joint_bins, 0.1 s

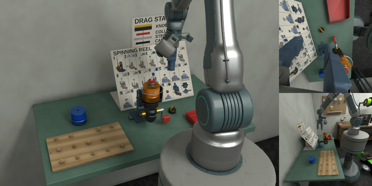R joints -9 21 112 0 46 -74, 516 76 268, 1 0 -100, -99 12 -1, 64. Torso joints 253. Base. Camera -631 266 836, 85 -4 -52, -3 -100 2

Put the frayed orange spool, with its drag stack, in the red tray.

125 125 127 128 132 168 192 128 128 128 128
